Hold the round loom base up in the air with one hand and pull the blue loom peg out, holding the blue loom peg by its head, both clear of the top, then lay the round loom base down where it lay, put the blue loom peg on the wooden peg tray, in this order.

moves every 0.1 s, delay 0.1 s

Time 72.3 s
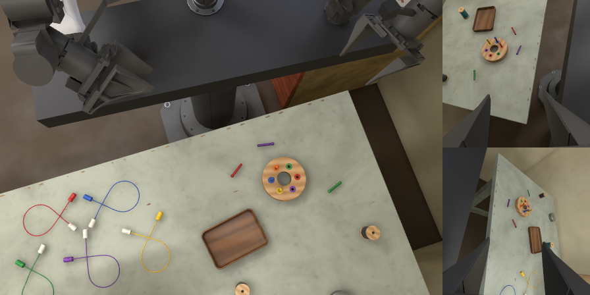C577 R463672318573561471514444418075 L561673327448573456441507581075

hold
R501499499497497501500 L499501499498504497500
R503496498492492504500 L498504498495510492500
R505493496485486507500 L497506497492518485500
R509489493478480509500 L497507494488525479500
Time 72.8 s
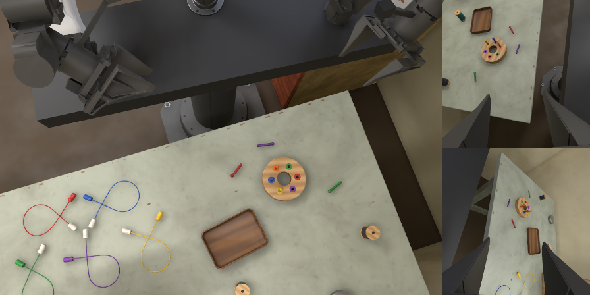C577 R464672318573562472522440423075 L560675327449575457449514585075

R511489489473477511500 L497508491485530476500
R512490487471475511500 L497510490484532475500
R513491484471475511500 L497511488484532475500
R515491481471475510494 L497511485483532475500
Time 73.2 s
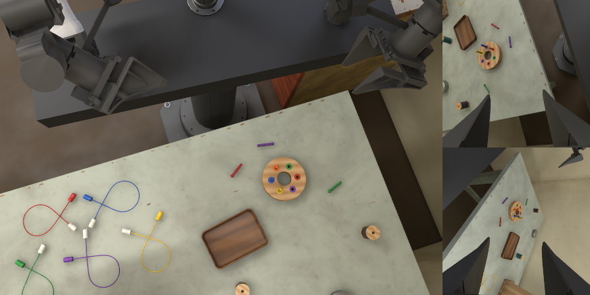C577 R468668314573563474551424460075 L559678324458582461495541591075

R518492479470474510500 L497512482483532476500
R520493478471475509488 L497513481483531477493
R523495477471475509500 L497515480482532476500
R526497476470475509489 L495516478481532476494
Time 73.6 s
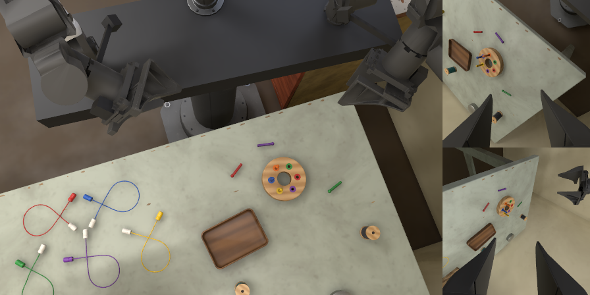C577 R475665307574562475566425511057 L557683318467585458547553571068

R529497475469474509500 L493518476481531476500
R532496475469474508488 L491520475481531476495
R534496476470475507500 L489520474481530476500
R538497477469475507494 L487521472481530476500
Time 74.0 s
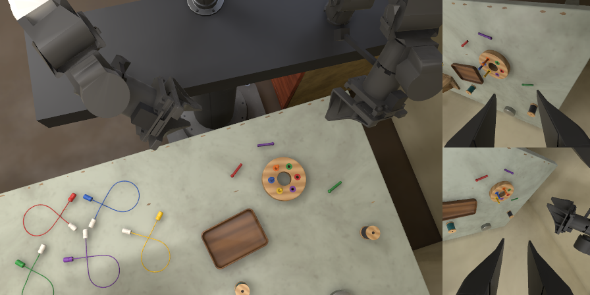C577 R486664298576561476560448560034 L555690308475582448585544528058

R542498478469476506500 L483522472480530477500
R545498480470476506500 L480523472479529477500
R541498484474479505500 L479520477481525479500
R534498488479484503500 L481515481485520483497
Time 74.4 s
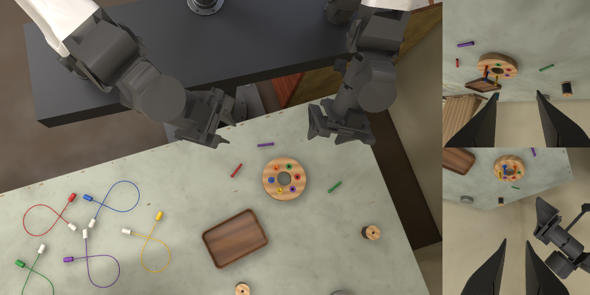C577 R500663291578558477541479589028 L549697298477574437597520487058

R521499493486490502500 L487508489490512490497
L493504495495506495500
hold
R502498499
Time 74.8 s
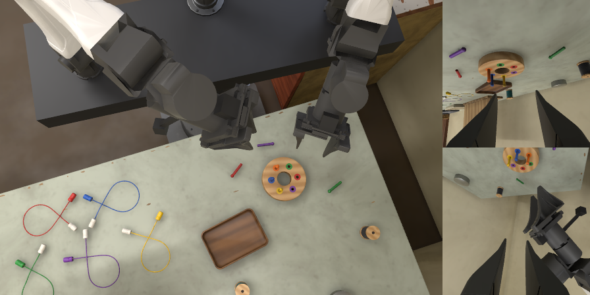C577 R509663288580556478527500596028 L543700293476568431594500467055

hold
R502499499
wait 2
L500503499
L499507492501500500500
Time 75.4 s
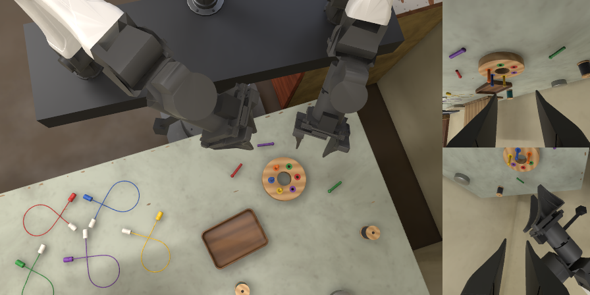C577 R509663288580556478527500596028 L543701293476568431594500467055

L496512484502500501500
L493517476503501502500
L493519471503501503500
L495520474
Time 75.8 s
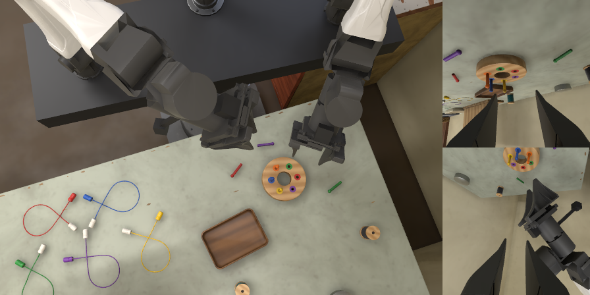C577 R509663288580556478527500596028 L542705288474570433594502467055

L496521480
L496520486
L497519488
L498516489500500501500
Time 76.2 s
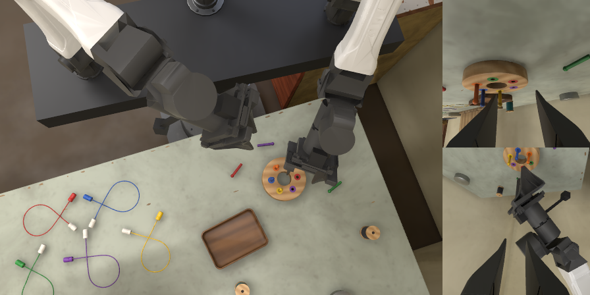C577 R509663288580556478527500596028 L540713280473570434594504466055

L498514492
L497509495
hold
hold
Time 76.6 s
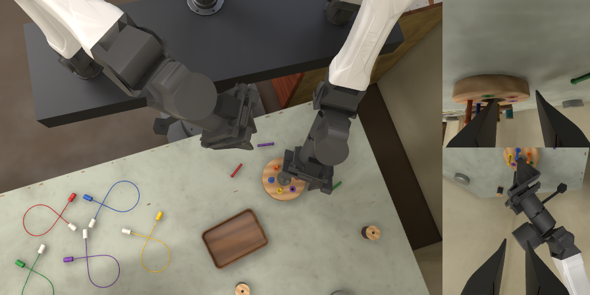C577 R509663288580556478527500596028 L539719277473571435594505466055

L499499498499500500460
L499499497499500500460
L500500498500500501460
L499500499500500501490
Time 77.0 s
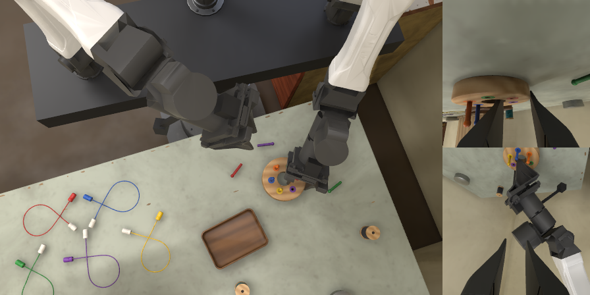C577 R509663288580556478527500596028 L539719277473570434594505466037

L499501500500500500490
L501501500500500500490
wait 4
R503501498 L499493500
R504503498 L499484500500500501500
R506505497 L500472498501501506500
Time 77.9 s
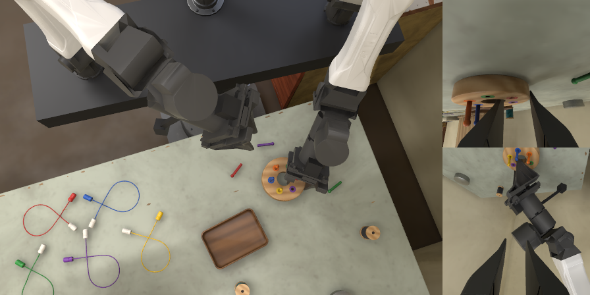C577 R510663288580556478527500596028 L539718277472570435594505466037

R507505496 L496462496500503511500
R510508495 L496458494500504515500
R512509495 L495461495500505518500
R513510494 L495467497501505519500
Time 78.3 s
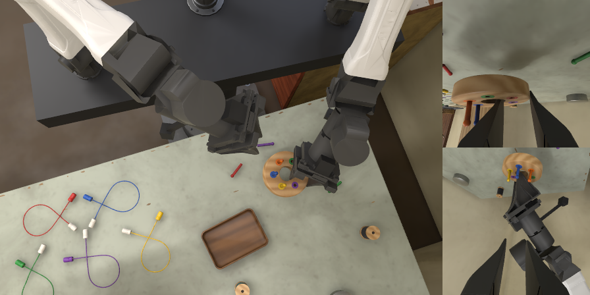C577 R513666286580556478527500596028 L539707278460569439591520463037

R512509494 L496470499501505519500
R511507495 L496470499501505518500
R510505496 L496470498501505518500
R508504496 L497473497500504515500
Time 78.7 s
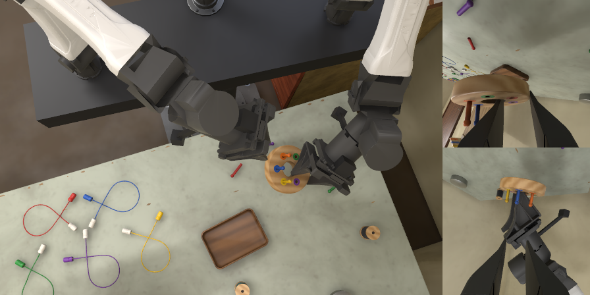C577 R517670285580556478527500596028 L537698279441559446580543459037

R506503496 L498479496500503511500
L499486497499502507500
L499491497499501504500
hold
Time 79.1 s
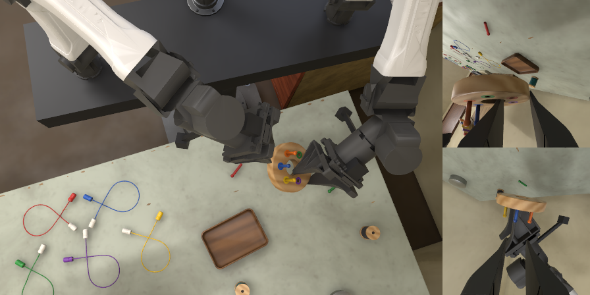C577 R518671284580556478526500596028 L537692278432552448573553457037

hold
R507506497501501500500
R512512495503502500500
R516518494505503501500
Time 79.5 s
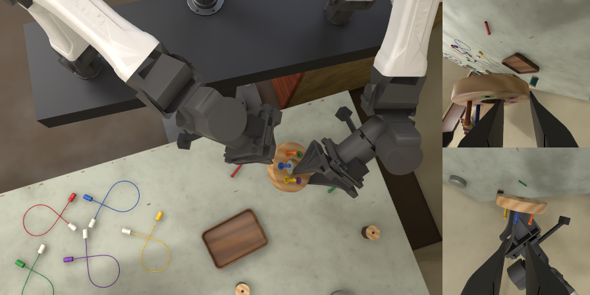C577 R519671283580556478527500596028 L537692278432552449573553457037

R518520493505504501500
R519518493504503501500
R518514494
R516510495
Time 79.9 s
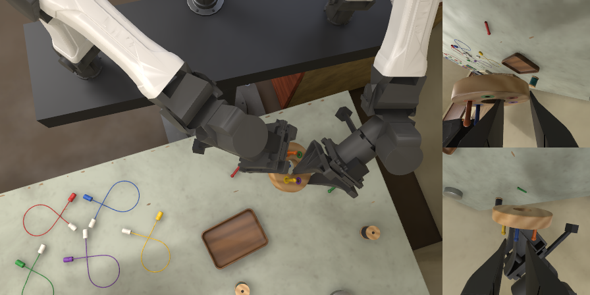C577 R526680281577560479531493595028 L537692278432552449573553457037

R513508497
R508505498
hold
R502500499
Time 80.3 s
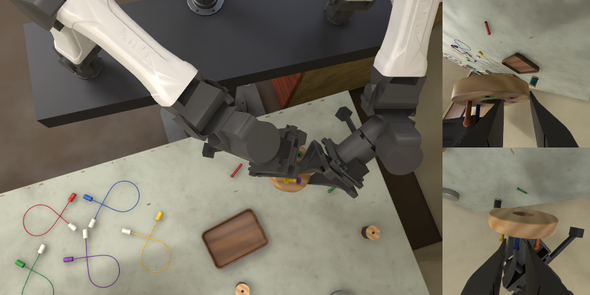C577 R530682280577560479531493595028 L537692278432552449573553457037

R502499499500500499497
hold
R503500500500500500497
hold
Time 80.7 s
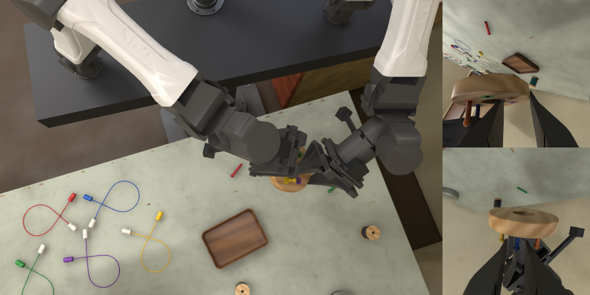C577 R530682280578559479531493595023 L537692278432552449573553457037

R501500499500501500497
hold
R500501500500500500497
hold
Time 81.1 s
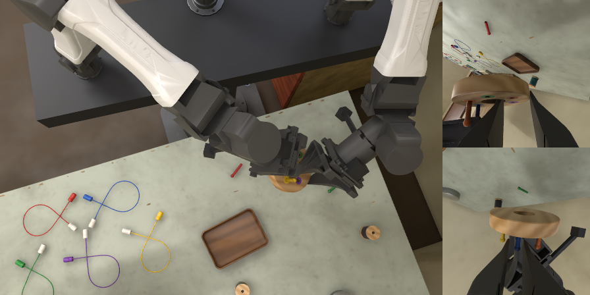C577 R530682280578559478532494595020 L537692278432552449573553457037

R501501502500500500497
hold
R500501500500500500497
hold
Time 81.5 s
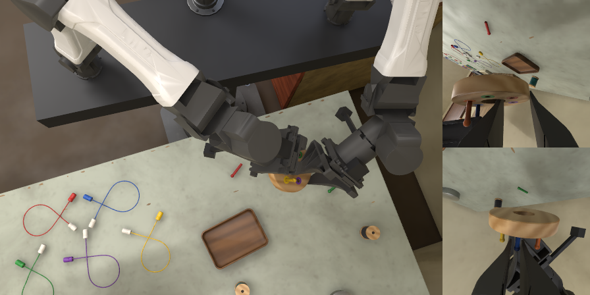C577 R530682280577559478532494595011 L537692278432552449573553457037

R501500501500500500497
hold
hold
R500500500
R500500500500500500497
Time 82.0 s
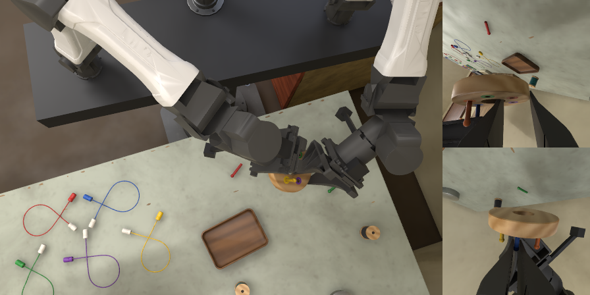C577 R530682280578559478532494595007 L537692278432552448573553457037

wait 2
R504495499499500498500 L499498499500500501500
R507489497498499495500 L498502501501500501500
R509482495496499493500 L499505502502500500500
R513476496495499491500 L499508504503500499500
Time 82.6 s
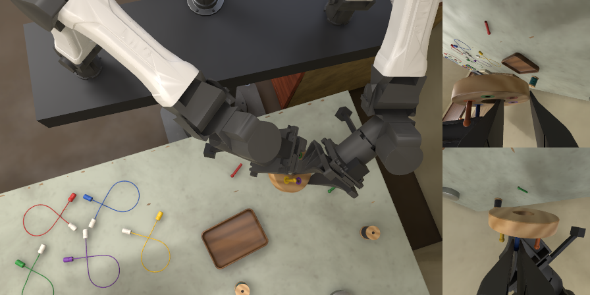C577 R530682280578559478531493595006 L536692278432552449573553457037

R515471493494499489500 L499510506504500499500
R517466493492499488500 L499513508505500499500
R520461493491498486500 L499515509506500498500
R521456491491498484500 L499516511507500498500
R522453491490498484500 L499518512
R522452492490498484500 L498518513508501498500
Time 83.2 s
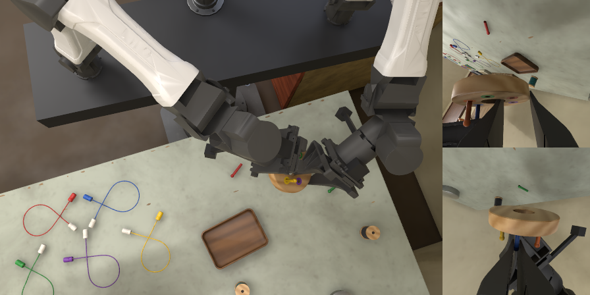C577 R531681279579558478531494595006 L537692278432553449573553457037

R521452491490498484500 L498518513
hold
hold
R508483497
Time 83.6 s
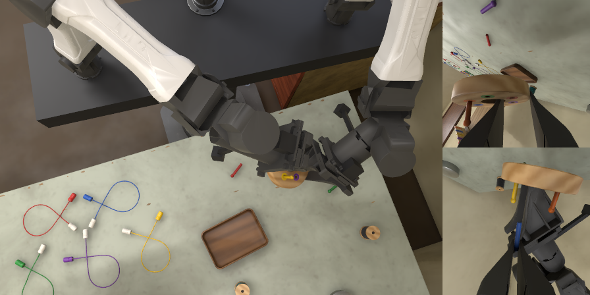C577 R535673278584548475530497595006 L536697281432556453574555460037

R505486498
R497488501496499498500 L500505501500499497500
R488493504495498502500 L501509500499499493500
R473503503491498508500 L501512498497498489500
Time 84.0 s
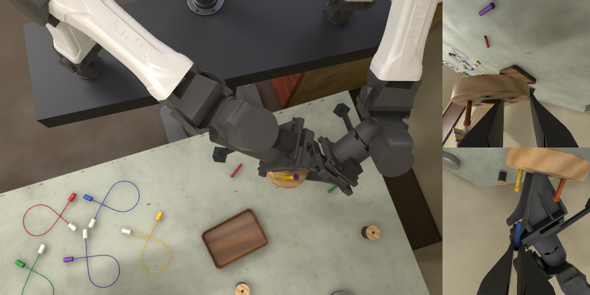C577 R534670277585545474529499596006 L536698281435558452576553461037

R462515499488498514500 L502513495495497486500
R459529491486499518500 L503515493493497485500
R463537484485499519500 L503514492493497484500
R468541478485499520500 L502513490493496484500
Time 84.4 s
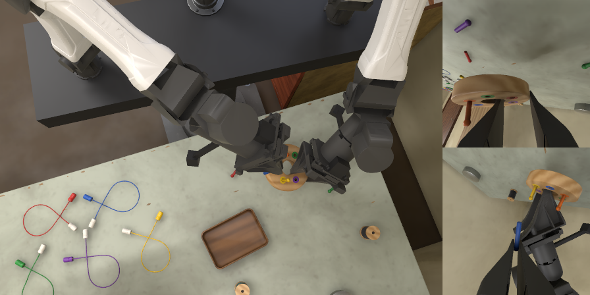C577 R521677275577556468525521595006 L538705280449568447586535462037

R472542474485499519500 L500515490493496484500
R475544472485498519500 L500519491493497485500
R474545474485498519500 L501521492494498487500
R474544475485499519500 L501519494496498492500
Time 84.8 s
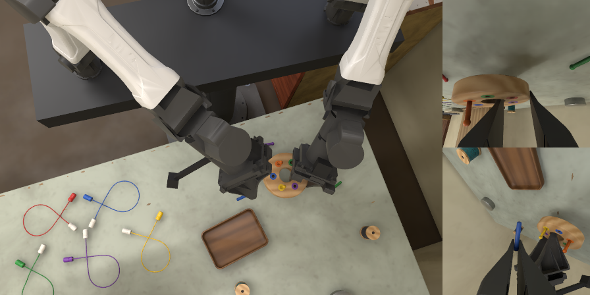C577 R510693265561566456514546588006 L539712278468573439593512465037

R474542476486499518500 L500515495497499495500
R479535480488499515500 L498512495
R484526485491499511500 L498509495
R491515491495499507500 L498505496
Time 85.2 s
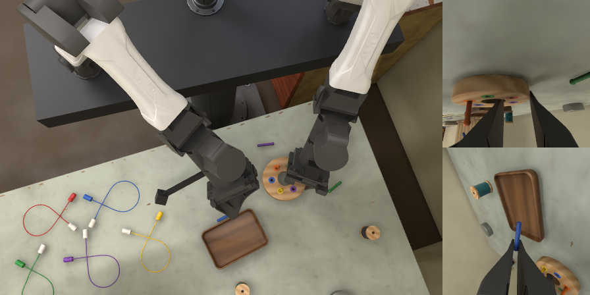C577 R502707257548569446502561579006 L539719277474574438594505466037

hold
hold
hold
R501504498 L499505502500500500519
R503506495499500500500
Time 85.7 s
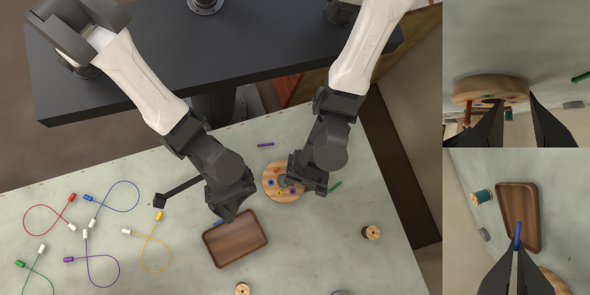C577 R500710255545569443498565576006 L539719276473572436594505466037

R506507491
R510507490498500500500 L500503502
R512507488497500500500 L501497505
R509509487 L501489508
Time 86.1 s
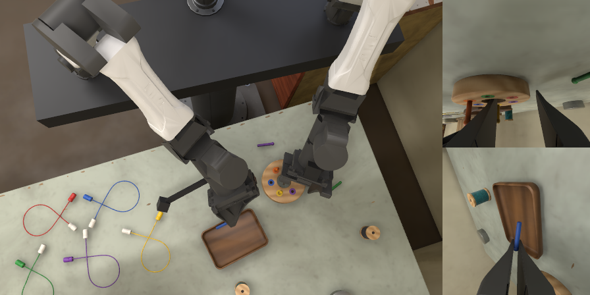C577 R502713253545569443497565576006 L539719276473572436594505466056

R508509488498500500500 L503478512
R508509492 L505469514
R506508493 L513465517
R504508494499500500500 L523466520
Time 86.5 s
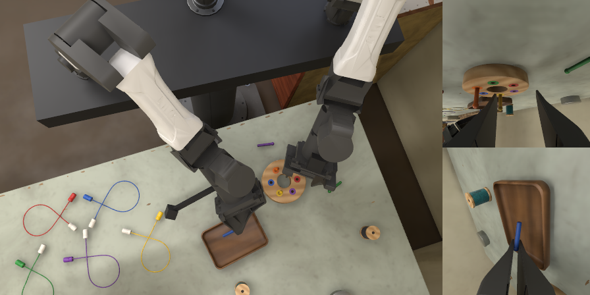C577 R505716250545567441497567574006 L540713279473572436594505466056

R503507495 L531469523501500500500
R502507495 L533473525
R503506497 L527479521
R502505496 L519485516
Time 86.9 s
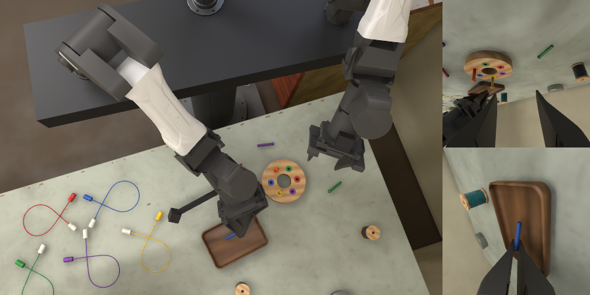C577 R507719248545567441497567574006 L549700286473572436594505466056

L510493509
R501502499 L504497505
R501501499
hold
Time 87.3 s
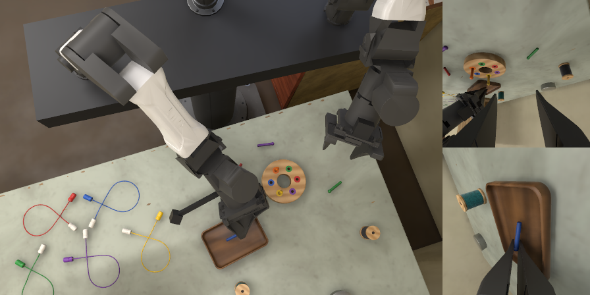C577 R508720247545567441497567574006 L556695291473572436594505466056

R500501499499500500508
R500501499
hold
hold
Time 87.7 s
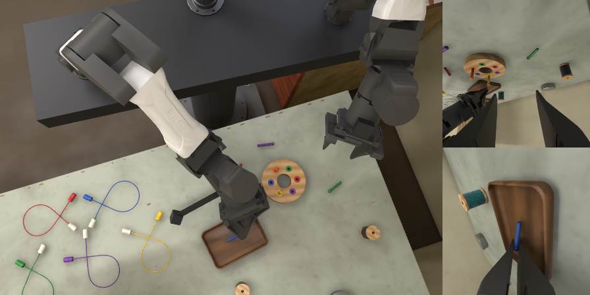C577 R508720247545566440498568573006 L556695291473572436594505466056

hold
hold
hold
hold
R499502500
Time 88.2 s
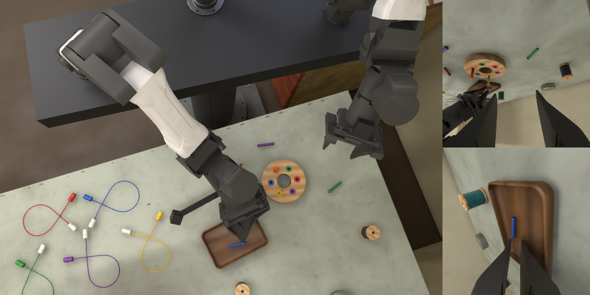C577 R508720247545566440498568573014 L556695291473572436594505466056

R498497502
R496490505501500501508
R490479510
R486468516500500500513
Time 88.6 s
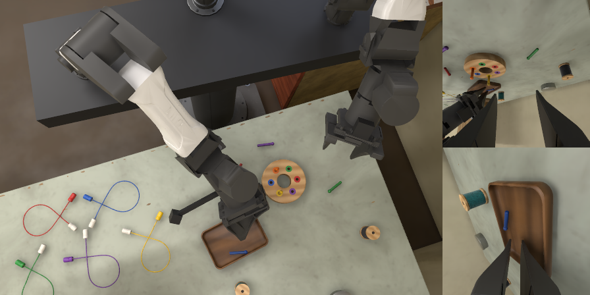C577 R508719248545566440497568573014 L556695291473572436594505466056

R482461522
R480460525499500499506
R480466524
R483476520
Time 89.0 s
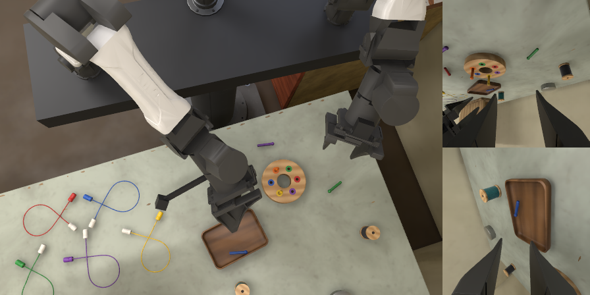C577 R502707254545566440497568573040 L556695291473572436594505466056

R490488512
R494496506
hold
hold
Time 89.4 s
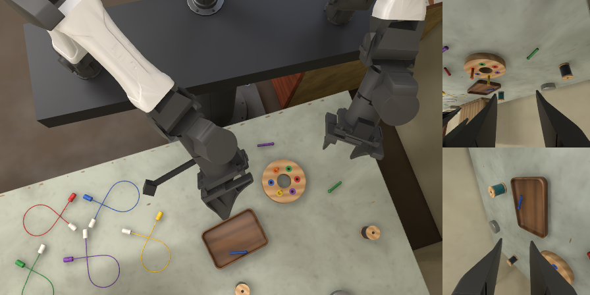C577 R497698260546566440498568573040 L556695291473572436594505466056

hold
hold
hold
hold
